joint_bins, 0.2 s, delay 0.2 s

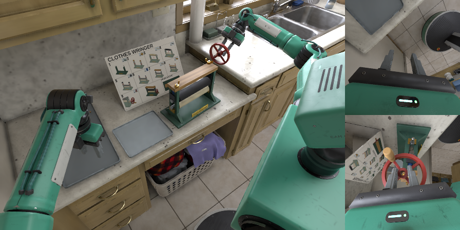R joints 75 82 -64 68 -53 94 -99, 543 -622 247, 23 65 -72, -97 10 -22, 26. L joints 106 41 -92 96 103 -98 -14, 599 208 284, -1 0 -100, -94 -35 1, 44. Torso joints 591. Base. Camera 173 372 856, 39 -56 -73, -82 -57 0

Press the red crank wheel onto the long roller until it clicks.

113 129 121 128 137 117 131 0 128 128 128 128 128 128 128 102 128 128 128 128
